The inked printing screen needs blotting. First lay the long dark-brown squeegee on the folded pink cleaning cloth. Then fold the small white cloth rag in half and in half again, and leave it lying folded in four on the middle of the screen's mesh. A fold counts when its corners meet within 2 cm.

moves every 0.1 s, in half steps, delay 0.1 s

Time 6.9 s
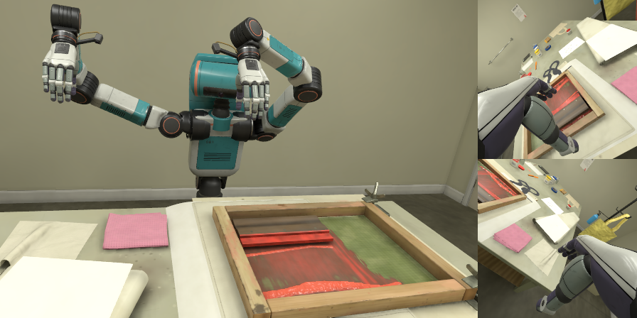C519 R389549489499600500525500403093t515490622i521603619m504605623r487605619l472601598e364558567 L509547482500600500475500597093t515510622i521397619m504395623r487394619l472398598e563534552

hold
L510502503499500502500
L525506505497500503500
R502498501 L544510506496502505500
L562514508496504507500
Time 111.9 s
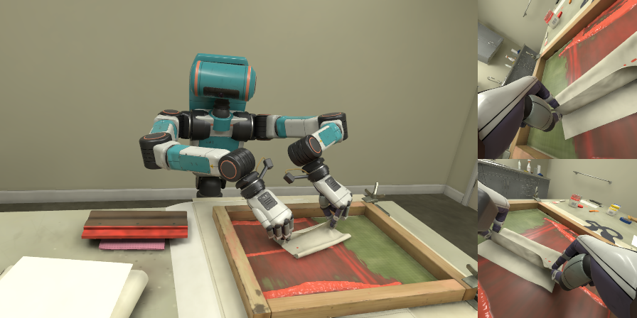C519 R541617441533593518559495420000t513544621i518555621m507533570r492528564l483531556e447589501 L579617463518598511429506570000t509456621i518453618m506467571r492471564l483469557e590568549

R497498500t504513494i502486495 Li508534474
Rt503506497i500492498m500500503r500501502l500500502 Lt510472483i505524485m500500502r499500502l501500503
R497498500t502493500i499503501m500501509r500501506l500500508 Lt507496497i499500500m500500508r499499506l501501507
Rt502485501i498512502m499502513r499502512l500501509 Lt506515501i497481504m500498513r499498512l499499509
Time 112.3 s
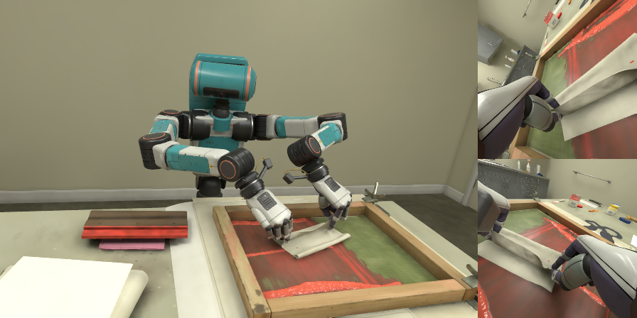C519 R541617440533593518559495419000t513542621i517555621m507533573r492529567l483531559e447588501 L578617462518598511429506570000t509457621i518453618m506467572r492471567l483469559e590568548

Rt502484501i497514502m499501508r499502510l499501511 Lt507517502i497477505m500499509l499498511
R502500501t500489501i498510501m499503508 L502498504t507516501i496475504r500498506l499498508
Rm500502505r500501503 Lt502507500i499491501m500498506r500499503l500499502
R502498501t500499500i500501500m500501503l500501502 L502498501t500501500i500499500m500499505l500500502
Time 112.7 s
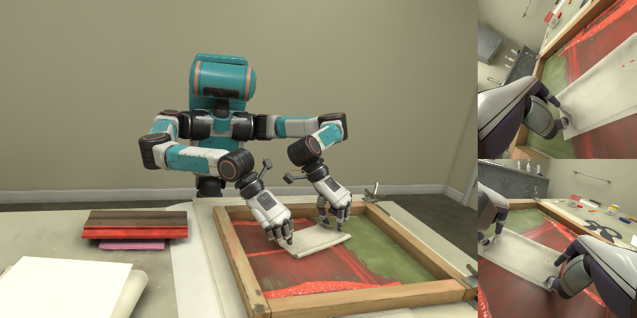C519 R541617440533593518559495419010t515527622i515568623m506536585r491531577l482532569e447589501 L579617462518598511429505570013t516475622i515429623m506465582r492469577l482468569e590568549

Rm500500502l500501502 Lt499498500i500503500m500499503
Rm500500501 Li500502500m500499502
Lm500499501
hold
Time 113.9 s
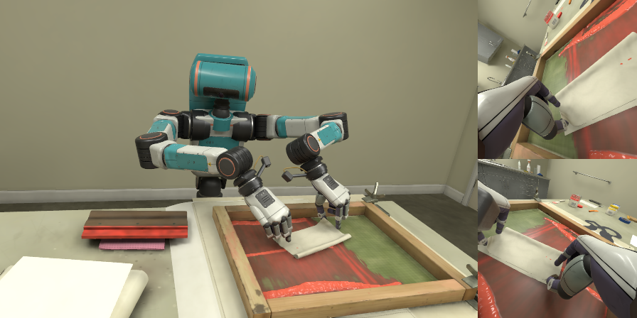C519 R539616444533593518559495419011t515527622i515569623m506536587r491531578l482533570e442589501 L577616465518598511429506570010t515473622i515432623m506464587r491469578l482468570e592568550

R484492525 L485492521
R485486524 L487486521
R486476522 L490478518
R490464518 L491464513e496474507
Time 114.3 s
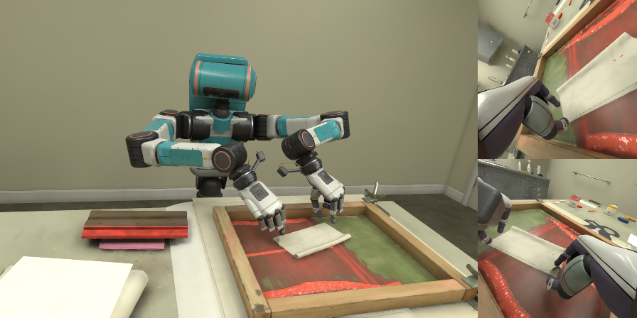C519 R536613448533592518559494419011t515527622i515569623m506536587r491531578l482533570e436588501 L574613469519598511429506570010t515473622i515432623m506464587r491469578l482468570e593566551

R491452513 L492452512e493472505
R496444507 L495446506e493476505
R495446503t500498500i500501500e504468501 L497450500502502501500
R479456500e490472502 L500468497502510501500
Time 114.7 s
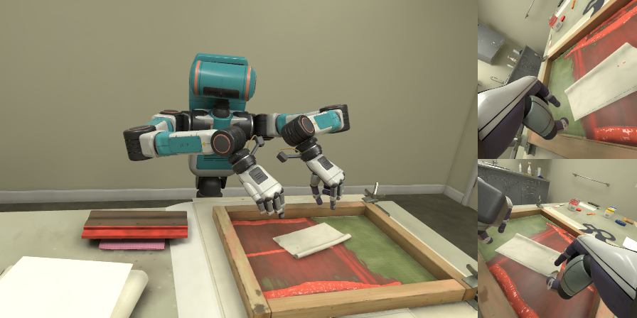C519 R535603450533593518559495419011t515526622i515569623m506536587r491531578l482533570e436582502 L573603470518598511429505570010t515473622i515432623m506464587r491469578l482468570e591561553

R457460500t500498500i500502500 L500488497500518500500t500501500
R441458502t500496500i500504500 L501500496501526498500
R431454504t500498500i500503500 L501504496501532498500i500499500
R421452509496502502500t500496500i500504500 L503502497502534501500
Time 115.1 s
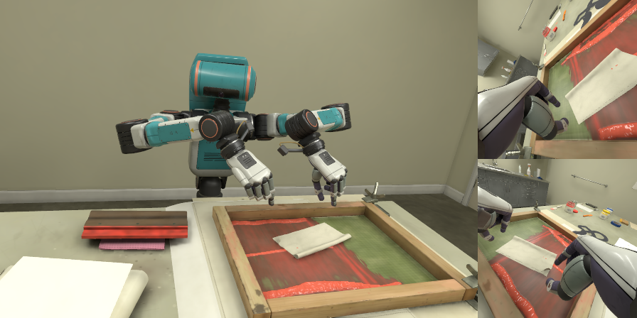C519 R523593450533592518559495419016t515523622i515572623m506536587r491531578l482533570e427578503 L573602469521597509444505582011t515474622i515432623m506464587r491469578l482468570e595561556

R419452515493504505500 L503500497502536501500t500501500
R415458519490508505500e427480524 L504500495500536500500
R411464524488512505500e417480532 L502502494500536500500
R408466527486514507500 L501500496502536501500i500499500
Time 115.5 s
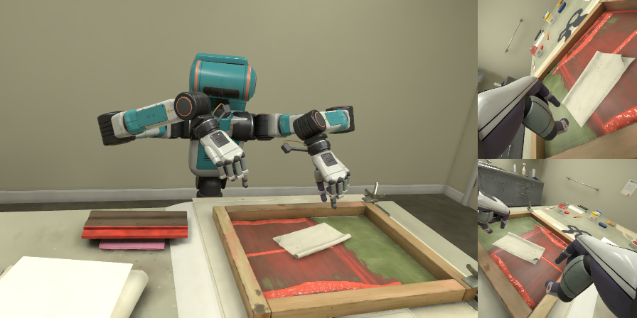C519 R504584454531595509554490416020t515521622i515574623m506536587r491531578l482533570e410574509 L574602468522597504468504595012t515475622i515431623m506464587r491469578l482468570e599564560

R411468527486514507500 L501500496502536501500
R414470527486512507500 L502502494500536500500t500501500i500499500
R417472526486512507500 L502502494500536500500t500501500e514508515
R430474524489510507500 L501500496502536501500i500499500
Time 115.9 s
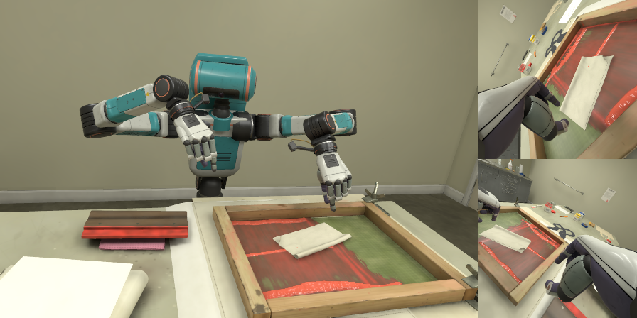C519 R484578459527596495546483413020t515520622i515574623m506536587r491531578l482533570e394573517 L574603466522597499495502600013t515475622i515430623m506464587r491469578l482468570e603566563

R441476520490510505500 L503498497502536501500
R458484512495506503500 L505502494500536500500t500501500i500499500
R474490506497504503500 L505504494500536500500t501500500
R488494505499502502500 L504502495502536501500t500502500i500498500
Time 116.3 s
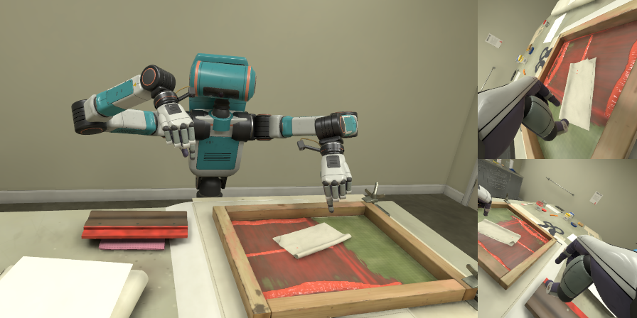C519 R474574462524596489541479411020t515520622i515574623m506536587r491531578l482533570e388573522 L575603465521598493523502597014t515476622i515429623m506464587r491469578l482468570e605569565

L504502495503536500500t500499500i500501500
L501500496501536498500t500502500i500499500
L500500494500536500500t500499500i500501500
R499498502 L501502493502536501500t500502500i500498500e495506490
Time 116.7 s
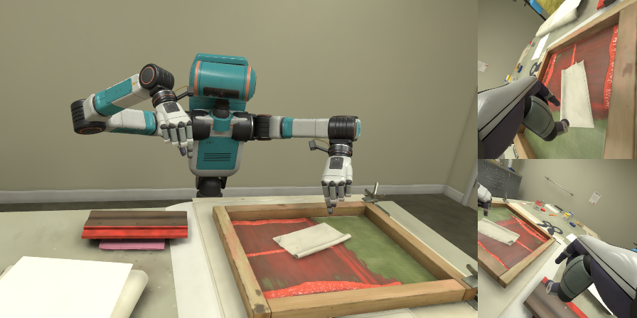C519 R474574462524596489541479411020t515520622i515574623m506536587r491531578l482533570e387573522 L575604463519598489548500588015t515476622i515429623m506464587r491469578l482468570e606573564

L501502493502538501500t500499500i500500499
L501502496501536498500t500502500i500498500
L504504495501534498500t500499500i500501500
L502500494502530501500t500502500i500498500
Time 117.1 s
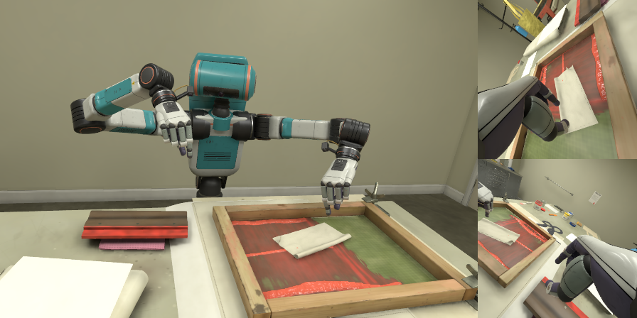C519 R474574462524596489541479411020t515520622i515574623m506536587r491531578l482533570e387573522 L576604462515598486570499571016t515477622i515428623m506463587r491469578l482468570e604575561

R500498500 L501498496502526501500t500502500
L501500498501520498500i500498500
L501500498500512500500
L500500500500506500500
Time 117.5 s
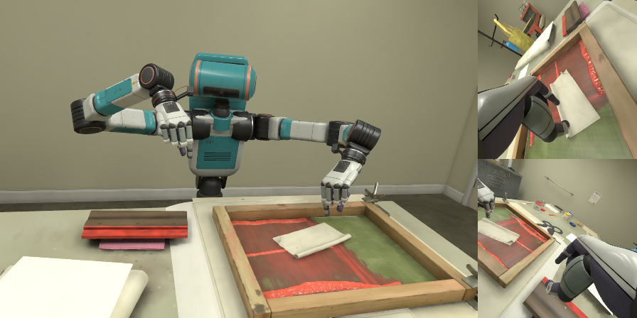C519 R474574462524596489541479411020t515520622i515574623m506536587r491531578l482533570e387573522 L576605461512598485580499560018t515479622i515426623m506463587r491469578l482468570e602576558

L500498503
hold
hold
hold
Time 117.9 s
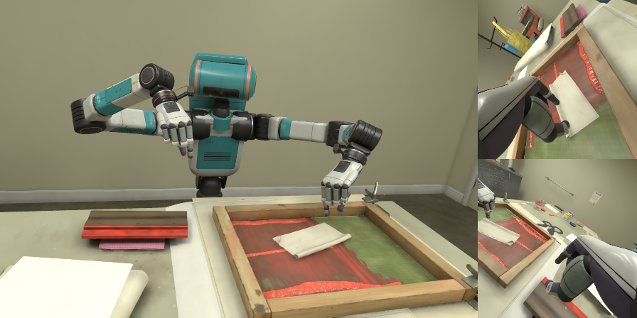C519 R474574462524596489541479411020t515520622i515574623m506536587r491531578l482533570e387573522 L576605461513598484581499559019t515479622i515426623m506463587r491469578l482468570e601577558

hold
hold
L500498497
L501498498
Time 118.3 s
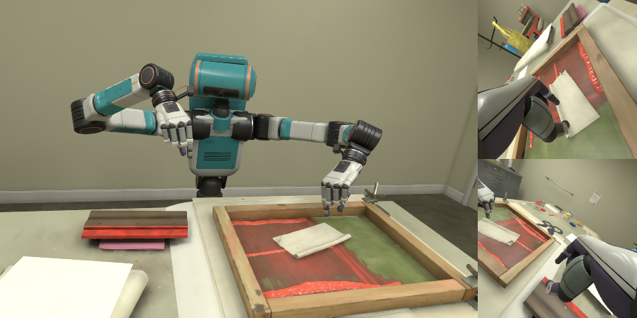C519 R474574462524596489541479411020t515520622i515574623m506536587r491531578l482533570e387573522 L576604460513598484581499559019t515479622i515426623m506463587r491469578l482468570e601577557

R502500501
hold
hold
R514504499502498501500 Lt500499500i500501500
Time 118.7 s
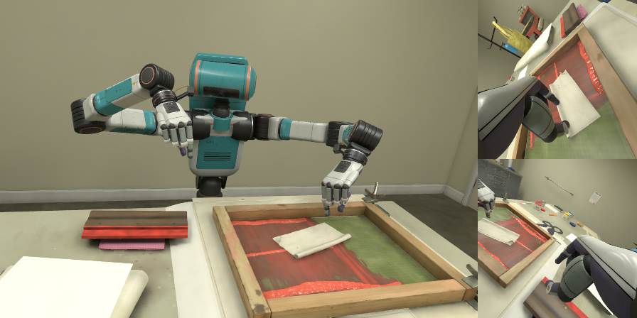C519 R474574462524596489541479411020t515520622i515574623m506536587r491531578l482533570e387573522 L576604460513598484581499559019t515479622i515426623m506463587r491469578l482468570e601577557

R532512493503496503500
R552522489506494505500
R565530485506494508500e551490468
R581538482509492511500e566490459
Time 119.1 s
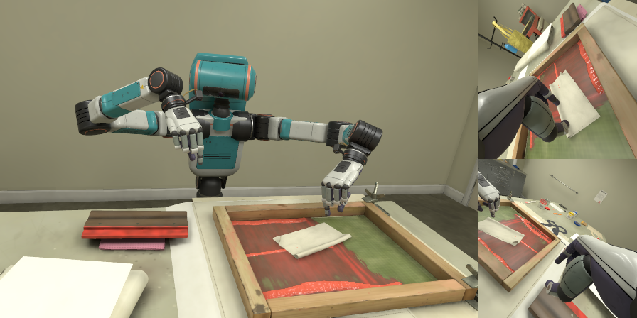C519 R484579460520598493545485412020t515520622i515574623m506536587r491531578l482533570e396572517 L576604460513598484581499559017t515478622i515427623m506463587r491469578l482468570e601576557

R593540480511490509500e583494455
R599544477512490510500e592498457
R598544478511490509500e595498463
R597542483509490511500
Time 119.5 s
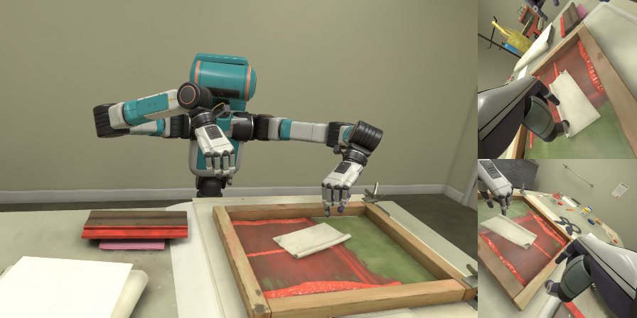C519 R505589455513599504553497415020t515520622i515574623m506536587r491531578l482533570e415571508 L576605460513598484581499559017t515478622i515427623m506463587r491469578l482468570e601577557

R596544480509490511500
R600546478511488509500
R598544478511488509500 L502500501
R591538480509490508500
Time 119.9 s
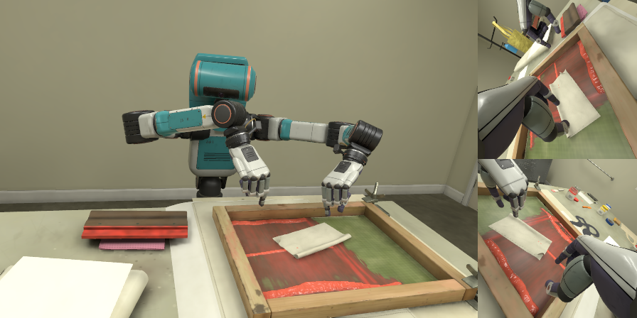C519 R526599451504599513560508420020t515520622i515574623m506536587r491531578l482533570e441572503 L576604460513598484581499559017t515478622i515427623m506463587r491469578l482468570e601577557

R578538483508492509500
R556538487505494507500
R532538493503498503500 L497498500
R512540495e514516499
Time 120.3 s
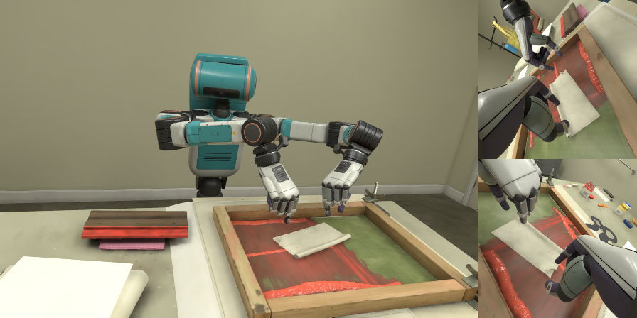C519 R539607448498598519563516424020t515520622i515574623m506536587r491531578l482533570e459575504 L576605460513598484581499559017t515478622i515427623m506463587r491469578l482468570e601577557

R504540498e495514496
R502536501
R499532502
R492520503
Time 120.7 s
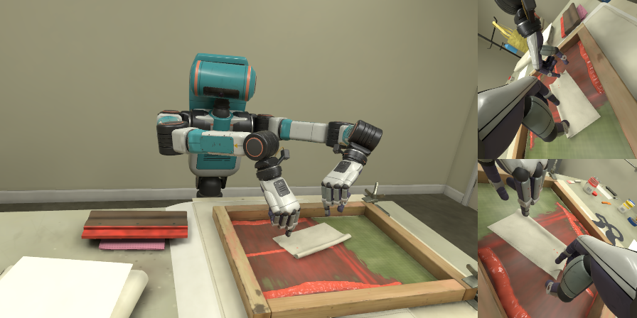C519 R540616448498598519563516424020t515520622i515574623m506536587r491531578l482533570e458579504 L576604460513598484581499559017t515478622i515427623m506463587r491469578l482468570e601577557

R485506505
R482498508 L500498503
R482498508
R481500507
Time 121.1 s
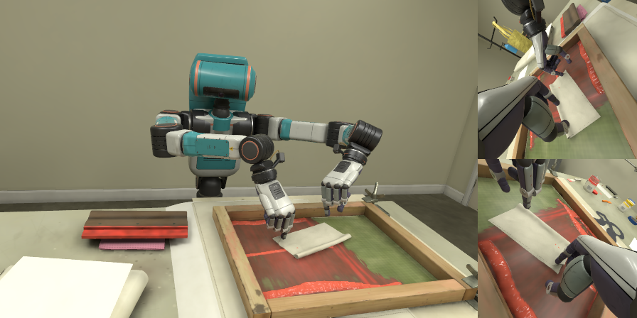C519 R536617449498598518562515423020t515520622i515574623m506536587r491531578l482533570e453580503 L576605461513598484581499559017t515478622i515427623m506463587r491469578l482468570e601577557

R484502507
R488504505
R493506505
R496506502
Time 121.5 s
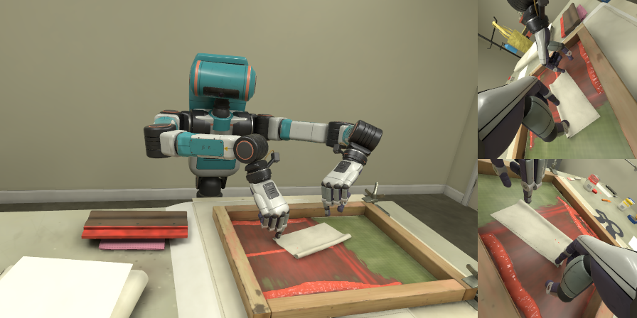C519 R533618450498598518562515423020t515520622i515574623m506536587r491531578l482533570e449581502 L576605461513598484581499559017t515478622i515427623m506463587r491469578l482468570e601577557

hold
hold
Ri499501500
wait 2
R499492502i500501500
R499484502 L499500502
R496472502 L499512502
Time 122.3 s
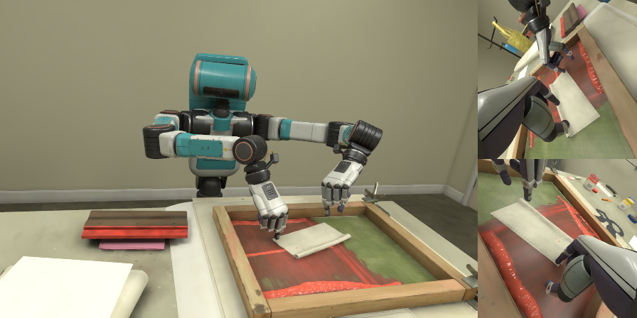C519 R533617450498598518563515423021t515520622i515575623m506536587r491531578l482533570e449580502 L576605461513598484581499559017t515478622i515427623m506463587r491469578l482468570e601577557

R492460506 L500528500498502499500
R482446508 L500542500498504499500e508518507
R471438512 L499546502498504499500e508516507
R459442517 L499540502
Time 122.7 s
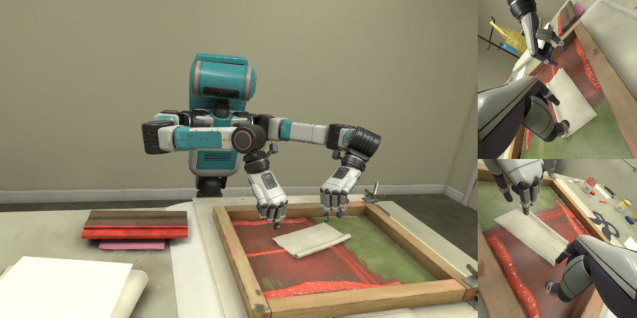C519 R530608452498598518563515423021t515520622i515575623m506536587r491531578l482533570e446575503 L576612460513598484582499557017t515478622i515427623m506463587r491469578l482468570e603580558

R453452521 L499530502
R468474512 L500516500
R489490504
hold
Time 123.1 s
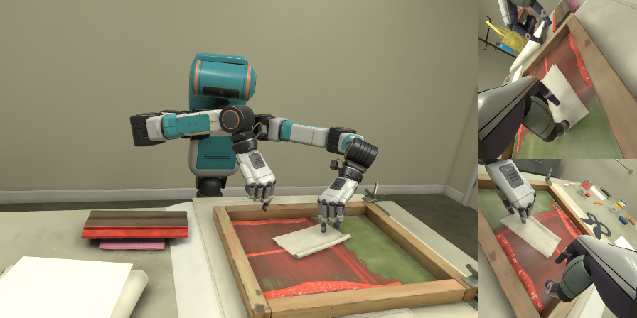C519 R523600454499598518562515423021t515520622i515575623m506536587r491531578l482533570e439573503 L576617460513598483582499557017t515478622i515427623m506463587r491469578l482468570e603582558

R500498503
R500500500500498500500 L499498502
R498500499 L497500500
R497498500500500500500 L495502496
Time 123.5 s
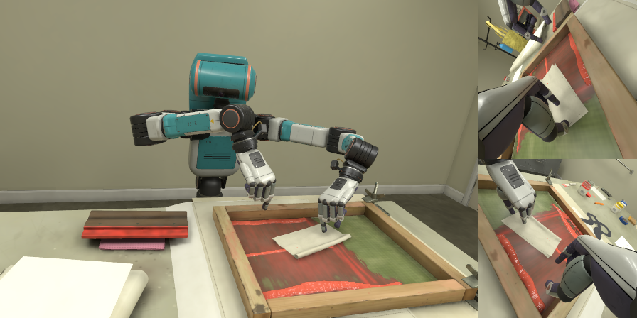C519 R523600455498598518563515424021t515520622i515575623m506536587r491531578l482533570e440573503 L576617461513598483582499557017t515478622i515427623m506463587r491469578l482468570e603582559

R497498500 L491508492
R500500500 L491512492500502503500
R502500501 L497508497
R503498503 L502504501500500500500t500497500i500503500
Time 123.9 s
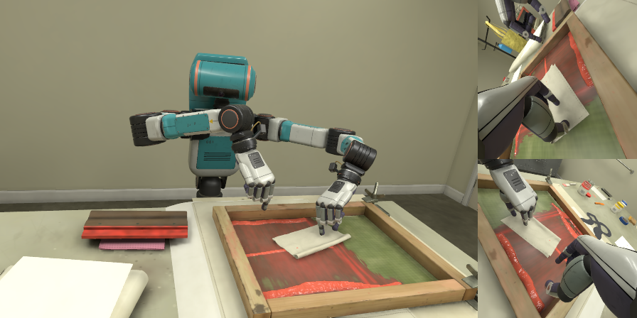C519 R523600454498598518563515424021t515520622i515575623m506536587r491531578l482533570e440573503 L575619459512598483583500556017t515478622i515427623m506463587r491469578l482468570e602583557

Lt501496499i501507499r500500499
Lt501499500i500503500
L502504501t501500500i500503500
L502504501t501495499i500506499m500501498r500501498l501500499
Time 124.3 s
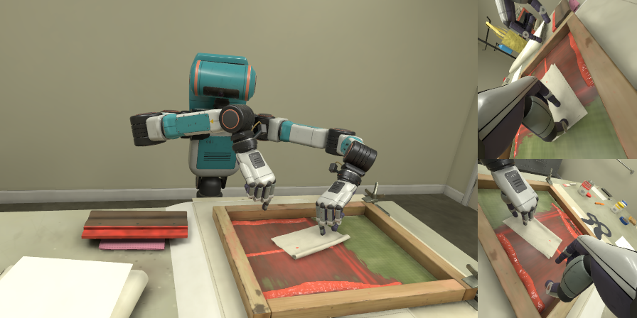C519 R523600455498598518563515424021t515520622i515575623m506536587r491531578l482533570e440573503 L575619459512598483583499556012t514475621i516432623m506463587r491469578l482468570e602583557

Lt502488497i502514497m500502496r500501496l501501496
Lt502484496i502517496m500502496l502501496
L502504501t502489497i502512497m500502496r500501496l502501496
Lm500502496r500501496l502500496
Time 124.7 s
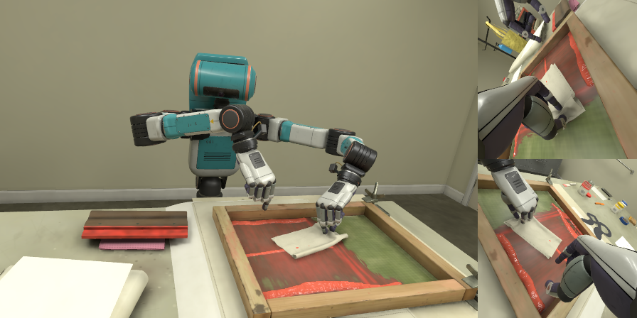C519 R523600455498598518563515424021t515520622i515575623m506536587r491531578l482533570e440573503 L575619459512598483583499556000t516463618i517446620m506465583r492469575l483469566e602584557

Lt501496499i501504499m500501496r500501496l501500496
L500502500t501494499i501506498m500501496r500501496l501501496
Lt500496500i500503499m500501496r500501496l500501496
Lt500498501i500502499m500501496r500501496
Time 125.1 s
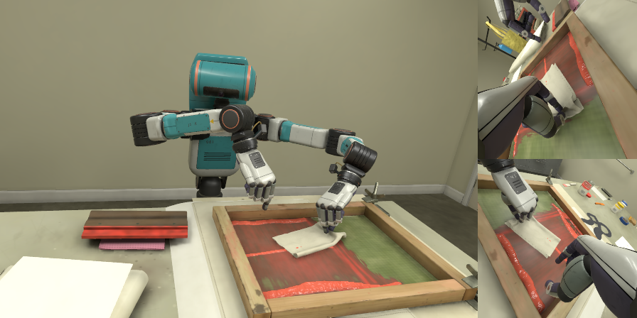C519 R523600455498598518563515424021t515520622i515575623m506536587r491531578l482533570e440573503 L575619459512598483583500556000t516461618i517447620m506467578r492471571l484470561e602584557

L500504500t500500502i500501500m500501496r500501496l500499499
Li500501500m500500498r500500498l500499501
L500504500t500503502i500497501m500499505r500499503l500499505
L500504500t500506502i499493501m500497509r499498509l499499510
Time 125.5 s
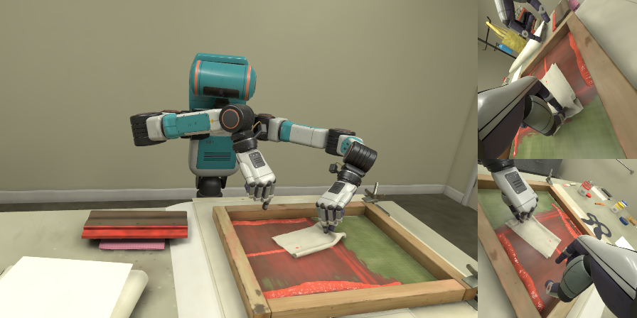C519 R523600455498598518563515424021t515520622i515575623m506536587r491531578l482533570e440573503 L575619459512598483583500556000t515461620i517445621m506468574r492471568l483469559e602584557

Lt500507502i499493501m500497510l499499507
L502504501t500508502m500497508r499498506
L502502501t500508502l500499502
Lt500501502i499497501l500499504
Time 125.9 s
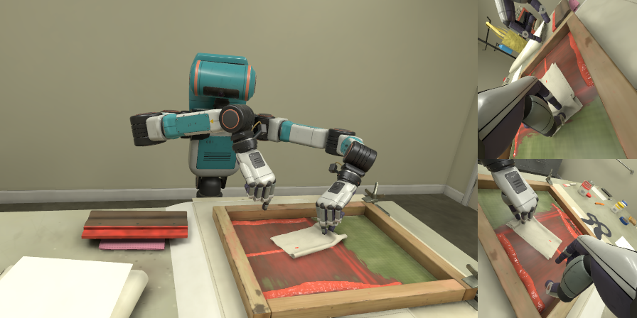C519 R523600455498598518563515424021t515520622i515575623m506536587r491531578l482533570e440573503 L575619459512598483583500556000t515464620i516438622m506464586r491469577l482468567e602584557

Li500501500
Lt501498500i500496501
Lt502491497i501505499m500501497r501501497l501500499
Lt503485494i502511497m500502496r501501496l501501496
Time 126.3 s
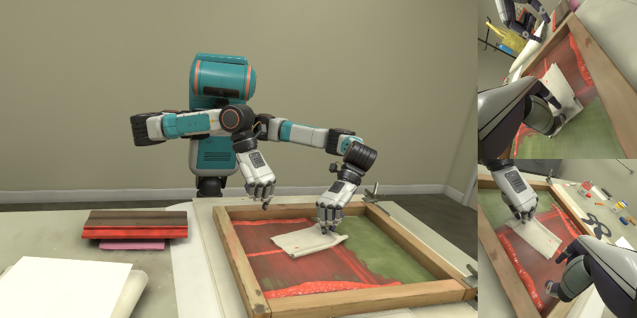C519 R523600455498598518563515424021t515520622i515575623m506536587r491531578l482533570e440573503 L575619459512598483583499556000t514463621i516436622m506464587r491468578l482468570e602583557

Lt502486495i502513497m500502496l502501496
R499498502 Lm500502496r500501496l502501496
L500502503m500502496r500501496l501500496
R500500500 Lt501488496i501511497m500502496r500501496l501501496
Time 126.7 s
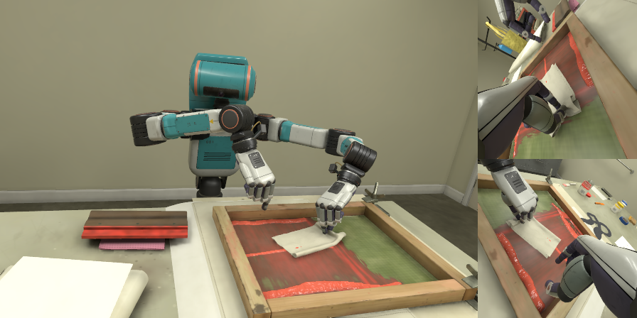C519 R523600455498598518563515424021t515520622i515575623m506536587r491531578l482533570e440573503 L574619459512598483583499556000t516457619i517442621m506465584r492470574l484469565e602584557

R502500501 L503504500t501487496m500502496r500501496l501501496
Lt501486495i502512496m500502496r500501496l501500496
Lt501485495i502513496r500501496l500500497
R500500500 Lm501501496r500501496
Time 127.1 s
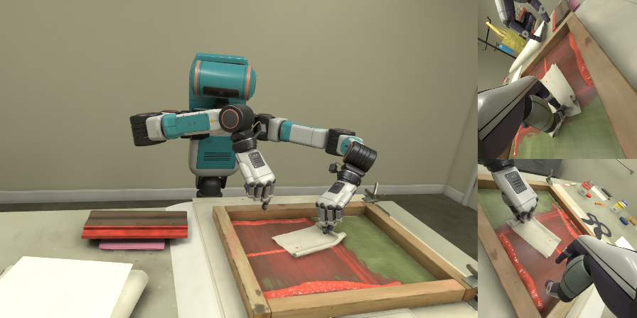C519 R523600455498598518563515424021t515520622i515575623m506536587r491531578l482533570e440573503 L575619459512598483583500556000t516456620i516442622m506465582r492471570l484470560e602584557

L500504500r500501496l500500498
L498504499m501501496r500500496
Li503515495l500499499
L500504500m500501496r500500497
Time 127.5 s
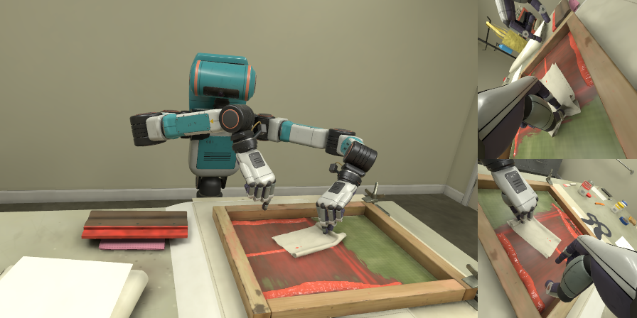C519 R523600455498598518563515424021t515520622i515575623m506536587r491531578l482533570e440573503 L575619459512598483583500556000t515455620i516441622m507464581r492472566l484470557e602584557

Lr500500497
Lm500501496
R492496501e490490502 L499498502m500501496
R480490502497502497500 L497490500m500501496
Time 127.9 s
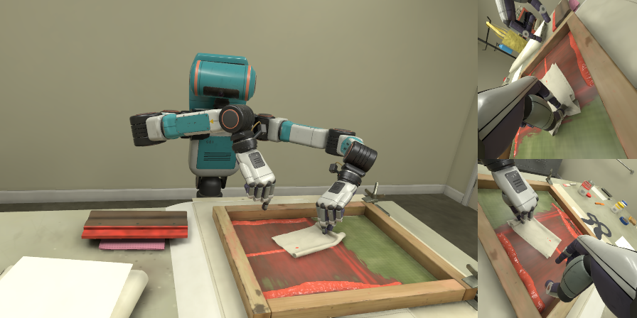C519 R523600455498598518563515424021t515520622i515575623m506536587r491531578l482533570e439572503 L575619459512598483583500556000t516454620i517440622m506464578r492472564l483469556e602584557

R464482506495506496500 L497480500m500501496
R450476510494506495500 L496474499m500501496
R440472512492506493500 L497472497
R436470511492508493500 L495470496m501501497
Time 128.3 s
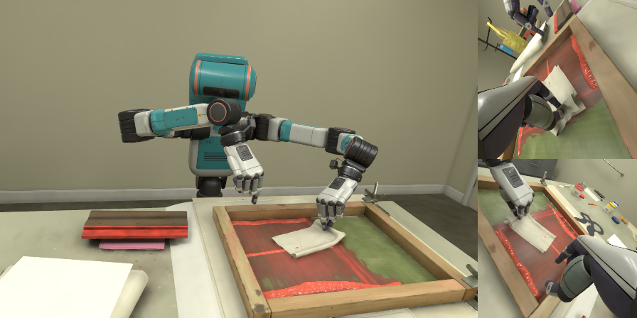C519 R513595456503599514560509421021t515520622i515575623m506536587r491531578l482533570e426571505 L574615459512598483583499556000t516454620i517440622m506465574r492472564l483469556e601582556

R434470512492508493500 L494466495m501502498
R434470512492508491500 L492462493
R434470512492508491500 L491452489m500502498
R434470512492508493500e435494526 L489444485m500501497
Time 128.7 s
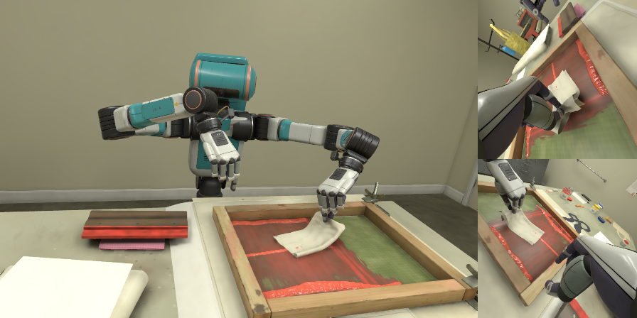C519 R498589458510599507555500417021t515520622i515575623m506536587r491531578l482533570e411572509 L573606457512598483583500556000t516454620i517440622m507466572r492472564l483469556e598578553

R434470512492506493500 L489440485m500501497
R433470514492506493500 L489436488
R433470514492508493500 L492434488e466462479
R433472511492508493500 L497436485e460458482
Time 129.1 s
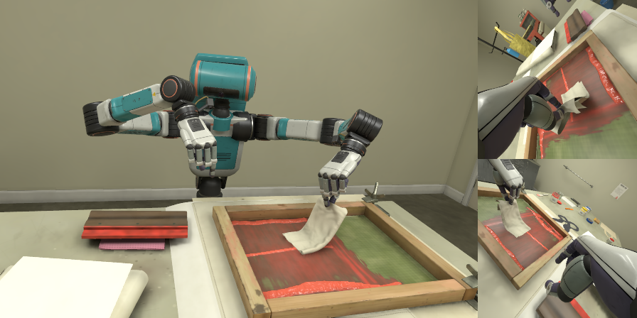C519 R484582461515599500550492414021t515520622i515575623m506536587r491531578l482533570e397572515 L571593454512598483583499556000t516454620i517440622m507467571r492472564l483469556e591571549

R433470511494508492500 L505436485
R433468511494508492500 L509436489
R436472511492508493500 L513444490
R443474512492506493500 L514452493
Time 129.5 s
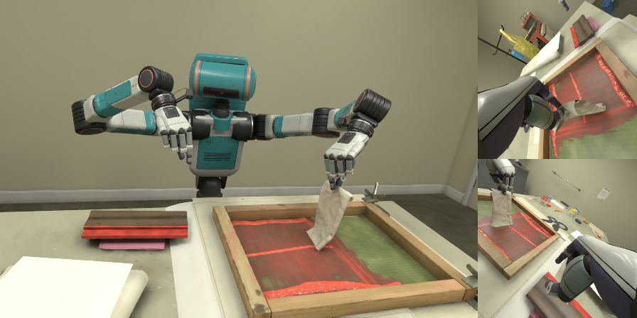C519 R470576463521598493544484412021t515520622i515575623m506536587r491531578l482533570e386574523 L573579451512598483583500556000t516454620i517440622m507467571r492472564l483469556e580562543

R451478511494506495500 L512458495
R464482508495504496500 L510468498498498499500
R478490505497502497500 L504484501e448480484
R493494502 L506494502e464488490
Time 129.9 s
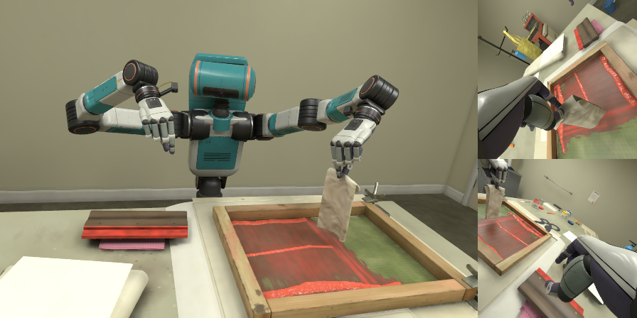C519 R462573464524596488541479411021t515520622i515575623m506536587r491531578l482533570e380575528 L575573450512598483582500557000t516454620i517440622m507467571r492472564l483469556e567557539

hold
hold
hold
hold
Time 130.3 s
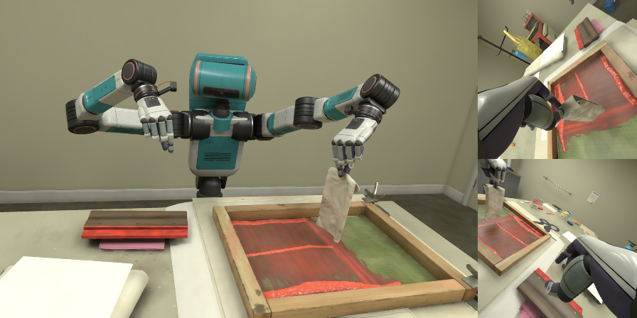C519 R461572464524596488541479411021t515520622i515575623m506536587r491531578l482533570e380575528 L575573450512598483582500557000t516454620i517440622m507467571r492472564l483469556e565556538

hold
L500500503500500500500
hold
L499498502
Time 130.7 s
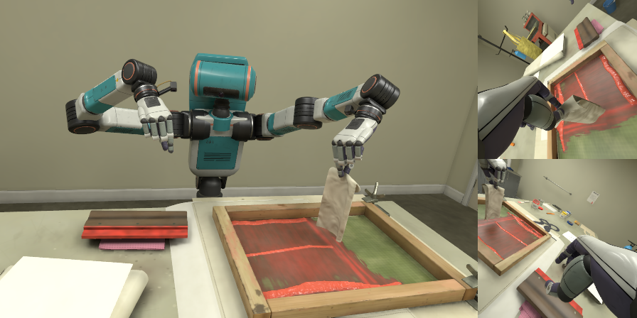C519 R461572464524596488541479411021t515520622i515575623m506536587r491531578l482533570e380575528 L575573450512598483582499557000t516454620i517440622m507467571r492472564l483469556e565556538

hold
hold
hold
R500498503
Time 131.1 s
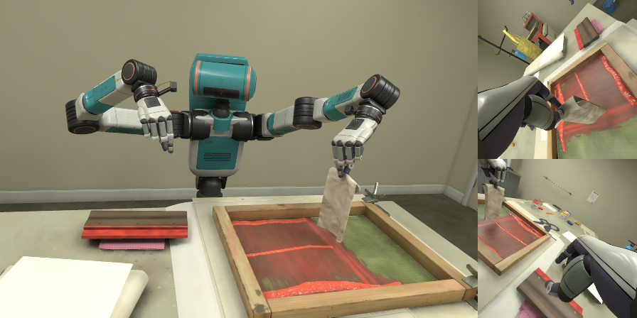C519 R461572464524596488540479411021t515520622i515575623m506536587r491531578l482533570e380575529 L574573450512598483582499557000t516454620i517440622m507467571r492472564l483469556e564556538

L500500500
L503500500e510502503
hold
hold
